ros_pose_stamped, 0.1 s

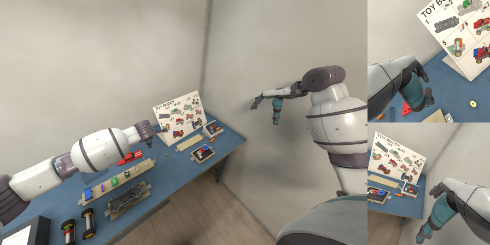R 522 -602 332, 0 0 -100, 100 0 0, 119, tips 21 -14 152, 30 130 154, 6 130 155. L 730 14 105, 3 4 -100, -99 -17 -4, 7, tips 24 -38 133, 27 -78 136, 8 -54 93. Base. Camera 164 -28 708, 73 -25 -64, -33 -94 0
right_pose: {position: {x: 0.5223, y: -0.6023, z: 0.3319}, orientation: {x: -0.707, y: -0.707, z: -0.001, w: 0.000}}
right_gripper: {position: 0.1190}
right_thumb: {thumb_x: 0.0213, thumb_y: -0.0136, thumb_z: 0.1519}
right_index: {index_x: 0.0300, index_y: 0.1296, index_z: 0.1536}
right_middle: {middle_x: 0.0057, middle_y: 0.1302, middle_z: 0.1545}
left_pose: {position: {x: 0.7297, y: 0.0142, z: 0.1049}, orientation: {x: -0.764, y: 0.645, z: 0.000, w: 0.025}}
left_gripper: {position: 0.0072}
left_thumb: {thumb_x: 0.0238, thumb_y: -0.0382, thumb_z: 0.1335}
left_index: {index_x: 0.0266, index_y: -0.0777, index_z: 0.1357}
left_middle: {middle_x: 0.0083, middle_y: -0.0539, middle_z: 0.0925}
base: {forward: 0.0000, left: 0.0000, turn_left: 0.000}

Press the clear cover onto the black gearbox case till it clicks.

right_pose: {position: {x: 0.5221, y: -0.6022, z: 0.3321}, orientation: {x: -0.707, y: -0.707, z: 0.000, w: 0.000}}
left_pose: {position: {x: 0.7316, y: 0.0702, z: 0.1043}, orientation: {x: -0.784, y: 0.620, z: 0.007, w: 0.023}}
left_gripper: {position: 0.0076}
left_thumb: {thumb_x: 0.0238, thumb_y: -0.0378, thumb_z: 0.1335}
left_middle: {middle_x: 0.0083, middle_y: -0.0540, middle_z: 0.0924}
base: {forward: 0.0000, left: 0.0001, turn_left: 0.000}
